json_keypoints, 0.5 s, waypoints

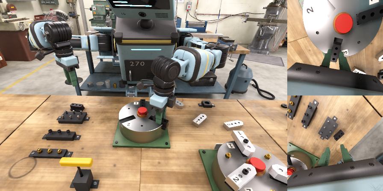R 413 -347 170, 0 0 -100, -70 -71 0, 34. L 583 35 93, 0 0 -100, -83 56 0, 24. Base. Camera 1016 -58 480, -84 5 -54, 5 100 2
{"right": {"points": [412.8, -347.0, 290.5, 431.6, -327.8, 170.5, 393.9, -366.3, 170.5]}, "left": {"points": [582.8, 34.6, 213.1, 564.4, 46.8, 93.2, 600.8, 22.4, 93.1]}, "base": [0.0, 0.0, 0.000]}

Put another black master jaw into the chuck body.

{"right": {"points": [412.6, -346.8, 290.7, 431.3, -327.5, 170.7, 393.7, -366.0, 170.7]}, "left": {"points": [572.4, 19.8, 214.6, 563.8, 25.3, 94.6, 580.4, 14.1, 94.6]}, "base": [-0.1, 0.2, 0.000]}
